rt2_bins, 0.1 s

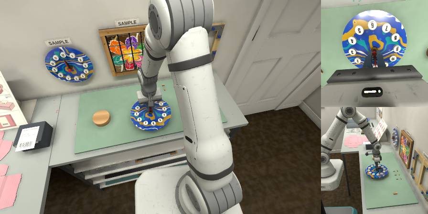R 488 136 85, 1 0 -100, -12 99 0, 13. Base. Head -7 53. Camera -3 141 748, 59 -7 -80, -12 -99 0

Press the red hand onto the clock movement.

0 128 128 126 128 128 128 255 128 128 128 128 128
